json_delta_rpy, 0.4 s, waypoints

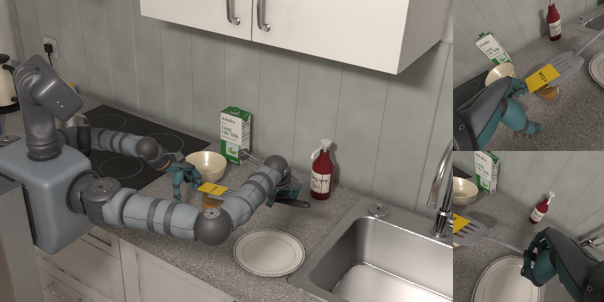R 490 -395 146, 1 19 -98, 100 3 2, 6, tips 17 32 107, 18 61 108, 6 45 63, -10 43 56, -22 42 51. L 442 -122 91, 0 -22 -98, -100 0 0, 79, tips 15 0 125, 21 -94 125, 4 -94 125, -12 -95 122, -28 -96 107. Camera -633 -1029 1042, 71 50 -50, 58 -81 1

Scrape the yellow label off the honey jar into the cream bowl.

{"right": {"position": {"x": 0.0, "y": 26.1, "z": -0.1}, "rotation": {"roll": 0.1, "pitch": 0.0, "yaw": 0.1}, "grip": 0.00, "thumb": {"thumb_x": -0.2, "thumb_y": 5.9, "thumb_z": -2.9}, "index": {"index_x": 1.1, "index_y": -6.2, "index_z": -3.1}, "middle": {"middle_x": 0.0, "middle_y": -0.2, "middle_z": 0.0}, "ring": {"ring_x": -0.1, "ring_y": 0.2, "ring_z": -0.1}, "little": {"little_x": 0.7, "little_y": -0.5, "little_z": -0.1}}, "left": {"position": {"x": 0.0, "y": -0.1, "z": 0.0}, "thumb": {"thumb_x": 0.1, "thumb_y": 0.3, "thumb_z": 0.0}, "index": {"index_x": 0.0, "index_y": -0.2, "index_z": 0.0}, "middle": {"middle_x": -0.8, "middle_y": 0.0, "middle_z": 0.0}, "ring": {"ring_x": 0.0, "ring_y": 0.4, "ring_z": 0.0}, "little": {"little_x": 0.0, "little_y": -0.1, "little_z": 0.0}}}
